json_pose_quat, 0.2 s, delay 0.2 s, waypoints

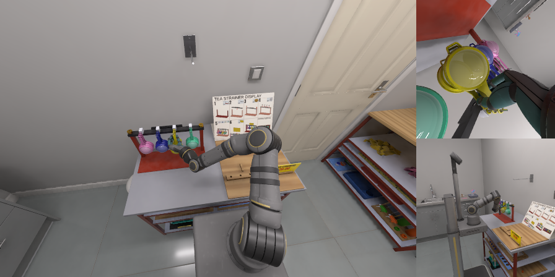R 556 253 1010, 100 0 7, 0 100 0, 0, tips 13 31 105, 18 46 105, 4 42 104. Base. Head -8 47. Camera 19 148 1554, 67 -9 -73, -14 -99 0
{"arm": {"position": [0.556, 0.253, 1.010], "rotation": [0.731, 0.000, 0.682, 0.001], "gripper": 0.000, "thumb": [0.013, 0.031, 0.105], "index": [0.018, 0.046, 0.105], "middle": [0.004, 0.042, 0.104]}, "base": [0.000, 0.000, 0.000], "head": [-0.139, 0.821]}

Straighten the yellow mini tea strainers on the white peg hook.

{"arm": {"position": [0.556, 0.252, 1.010], "rotation": [0.734, 0.000, 0.679, 0.000], "gripper": 0.004, "index": [0.018, 0.048, 0.105], "middle": [0.004, 0.046, 0.104]}, "base": [0.000, -0.001, 0.000]}
